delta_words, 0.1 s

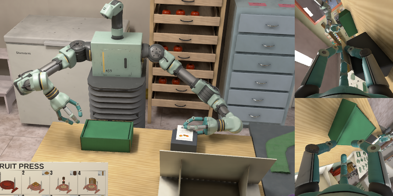R -315 992 1457, 59 81 -4, 81 -59 -5, 44, tips 0 -30 146, 26 15 146, -26 15 147. L 208 1058 1501, -99 0 -10, 0 100 0, 3, tips 0 10 146, 8 -5 146, -8 -4 146. Base. Camera 1938, 1 51 86, 100 -2 0

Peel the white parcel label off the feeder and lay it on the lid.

R right 0 open 1i500500501m500500501 L right 0 tipaway 0 close 3t500495497i492505495m508505495 B500500500
